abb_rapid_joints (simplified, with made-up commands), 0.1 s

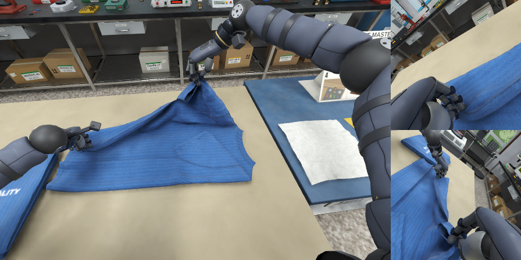R joints 101 27 -99 61 131 -66 -53, 639 -86 211, 0 3 -100, 16 99 3, 0, tips 11 58 116, 23 50 123, 4 63 128, -13 52 122, -28 54 109. L joints 42 63 -55 111 31 -73 71, 544 349 22, 5 2 -100, -92 -39 -5, 0, tips 14 -53 117, 27 -54 123, 4 -61 125, -12 -56 122, -28 -58 109. Torso joints 636. Base. Head -7 49. Camera 128 -9 545, 66 -8 -75, -12 -99 0
T_ROB_R: MoveAbsJ [101.0,26.7,-99.0,61.4,130.8,-65.8,-53.1], v10, fine, tool0;
T_ROB_R: g_MoveTo 0.0;
T_ROB_R: Set_thumb [10.5,57.7,115.9];
T_ROB_R: Set_index [22.7,50.4,122.8];
T_ROB_R: Set_middle [3.9,63.3,127.7];
T_ROB_R: Set_ring [-12.8,52.0,122.2];
T_ROB_R: Set_little [-27.6,53.9,109.4];
T_ROB_L: MoveAbsJ [42.4,62.9,-54.6,111.3,31.0,-73.4,70.8], v10, fine, tool0;
T_ROB_L: g_MoveTo 0.0;
T_ROB_L: Set_thumb [14.3,-53.1,117.0];
T_ROB_L: Set_index [26.8,-54.5,123.5];
T_ROB_L: Set_middle [3.6,-60.9,124.7];
T_ROB_L: Set_ring [-12.3,-55.9,121.9];
T_ROB_L: Set_little [-28.0,-57.9,109.2];
Set_torso [636.1];
Set_base [0.0,0.0,0.0];
Set_head [-6.9,48.7];

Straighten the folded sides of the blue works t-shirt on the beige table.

T_ROB_R: MoveAbsJ [101.1,26.7,-99.0,61.5,130.8,-65.7,-53.0], v10, fine, tool0;
T_ROB_R: Set_thumb [19.9,75.9,104.2];
T_ROB_R: Set_index [20.0,36.2,115.5];
T_ROB_R: Set_middle [4.8,46.5,119.7];
T_ROB_R: Set_ring [-12.8,51.6,122.0];
T_ROB_R: Set_little [-27.5,53.8,109.4];
T_ROB_L: MoveAbsJ [42.2,63.0,-54.6,111.3,30.4,-73.0,71.1], v10, fine, tool0;
T_ROB_L: Set_thumb [19.3,-73.1,105.0];
T_ROB_L: Set_index [20.0,-38.2,116.5];
T_ROB_L: Set_middle [4.6,-48.3,119.8];
T_ROB_L: Set_ring [-12.3,-54.5,121.9];
T_ROB_L: Set_little [-27.4,-56.0,109.2];
Set_head [-6.8,48.7];
